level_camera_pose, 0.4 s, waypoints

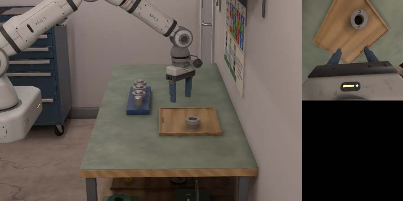R 97 603 1765, -1 100 0, -71 0 -71, 72. Base. Camera 703, -1 33 94, 100 2 0
R524651691499600500429500429072 B500500500

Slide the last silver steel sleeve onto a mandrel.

R533654673500600500429500429072
